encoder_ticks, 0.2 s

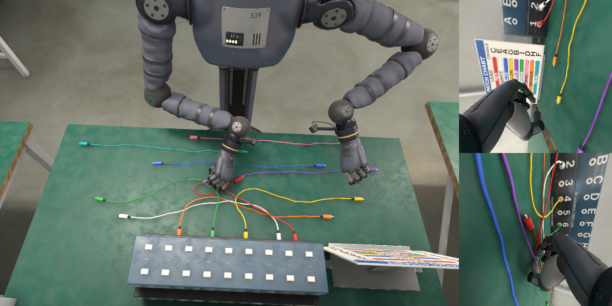R joints 8 14 -66 102 -41 -95 32, 377 -93 804, 17 -67 -72, 96 27 -3, 6, tips 17 33 107, 18 64 108, 6 43 74, -10 40 66, -21 39 59. L joints -7 70 -38 132 -15 -73 40, 386 389 908, 20 66 -72, -96 28 0, 9, tips 18 -30 106, 17 -65 108, 7 -43 74, -10 -41 66, -21 -39 60. Torso joints 785. Base. Camera 791 -37 1760, -49 1 -87, -2 100 2
2135,2204,1295,3209,1582,966,2408,6,17,33,107,18,64,108,6,43,74,-10,40,66,-21,39,59,1964,2844,1613,3546,1882,1213,2508,9,18,-30,106,17,-65,108,7,-43,74,-10,-41,66,-21,-39,60,785,0,0,2048

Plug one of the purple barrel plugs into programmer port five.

2133,2207,1295,3205,1586,965,2408,2,18,37,103,19,56,105,6,43,73,-10,40,66,-21,39,58,1965,2843,1613,3547,1882,1212,2506,9,19,-30,107,17,-64,108,7,-43,74,-10,-41,66,-21,-39,60,785,0,0,2048
